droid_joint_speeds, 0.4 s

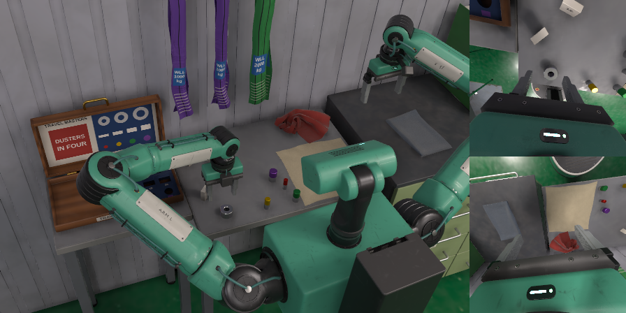R joints 152 60 -116 103 -54 111 -137, 441 -364 320, 0 0 -100, -1 100 0, 110. L joints 128 37 -117 123 115 -73 71, 447 138 82, 0 1 -100, -6 -100 0, 64. Torso joints 456. Base. Camera -528 555 1282, 65 -30 -70, -40 -92 3

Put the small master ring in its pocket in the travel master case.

[0.00, 0.01, 0.00, 0.01, 0.00, 0.00, 0.00, 0.00, -0.16, -0.10, -0.14, 0.13, -0.27, 0.25, 0.22, 0.42, 0.002, 0.000, 0.000, 0.000]
